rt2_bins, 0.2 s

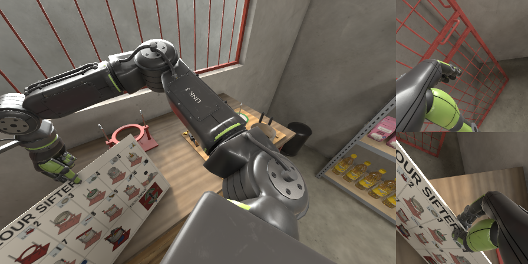R 487 -68 253, -45 -17 -88, 82 31 -48, 0, tips 18 40 124, 23 54 126, 8 50 124, -10 42 56, -22 42 51. L 375 345 415, 1 0 -100, -98 -17 -1, 96, tips 15 12 123, 21 -106 124, 4 -106 125, -13 -107 122, -28 -104 102. Base. Head -58 42. Camera 68 -69 642, 39 -63 -67, -85 -53 0

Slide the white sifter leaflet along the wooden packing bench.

0 132 138 128 128 127 148 255 127 128 128 128 128 128 128 129 129 128 129 127 128 128 128 128 128 128 128 128 128 0 128 128 128 128 128 128 128 128 128 128 128 128 128 128 128 128 128 128 128 128
